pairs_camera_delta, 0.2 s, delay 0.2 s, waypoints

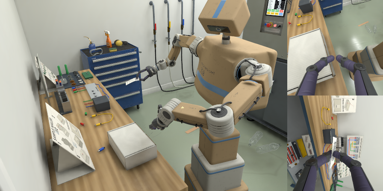R -49 -141 1773, -86 48 -15, -38 -81 -45, 0, tips 0 -11 148, 0 1 144. L 71 174 1190, -13 36 92, 98 -7 17, 3, tips 0 10 146, 0 -9 147. Base. Camera 865, -7 -89 -45

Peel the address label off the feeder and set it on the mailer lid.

R: position x=+2 y=+0 z=+0 rotation rx=-0.6 ry=+0.2 rz=+0.0 thumb thumb_x=+0 thumb_y=+8 thumb_z=-3 index index_x=+0 index_y=-7 index_z=-3 | L: position x=+2 y=-1 z=-1 rotation rx=+0.0 ry=+0.0 rz=+0.1 thumb thumb_x=+0 thumb_y=+1 thumb_z=+0 index index_x=+0 index_y=+0 index_z=+0 | base forward=+0 left=+0 turn_left=+0.0
